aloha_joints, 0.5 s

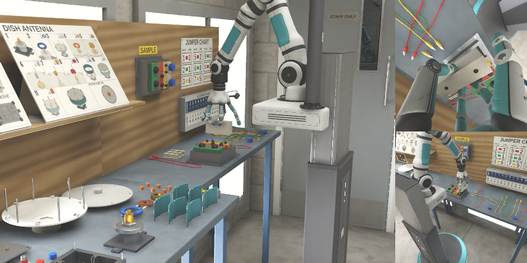R joints 10 15 132 0 32 -101, 438 -67 154, 1 0 -100, -3 100 0, 35, tips 0 -28 146, 89 -29 145, 14 20 145, -13 20 146, -98 -32 141. Torso joints 778. Base. Camera -515 1938 540, 46 -87 -19, -88 -47 0
[0.177, 0.266, 2.307, -0.004, 0.561, -1.770, 0.22, 0.000, -0.028, 0.146, 0.089, -0.029, 0.145, 0.014, 0.020, 0.145, -0.013, 0.020, 0.146, -0.098, -0.032, 0.141, 0.778, 0.000, 0.000, 0.000]

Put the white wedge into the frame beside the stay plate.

[0.135, 0.273, 2.347, 0.004, 0.519, -1.783, 0.12, 0.000, -0.009, 0.137, 0.089, -0.029, 0.145, 0.013, 0.005, 0.138, -0.012, 0.005, 0.139, -0.100, -0.033, 0.140, 0.778, 0.000, 0.000, 0.000]
